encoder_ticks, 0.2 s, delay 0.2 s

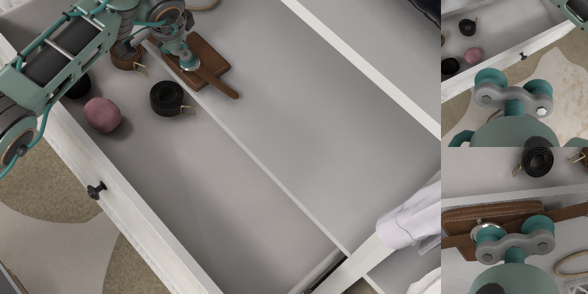R joints 116 -10 17 35 28 -62 -22, 773 -109 307, 28 3 -96, -16 99 -1, 40. L joints 146 40 92 114 64 -29 146, 433 82 556, 45 -53 -72, -69 -72 10, 40. Torso joints 615. Camera 346 -596 1134, 38 30 -88, 75 -66 10
3365,1934,2239,2441,2371,1344,1800,40,3708,2506,3095,3341,2776,1713,3709,40,615

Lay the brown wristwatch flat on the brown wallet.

3464,1985,2317,2605,2403,1445,1791,40,3709,2505,3096,3342,2776,1713,3711,40,615
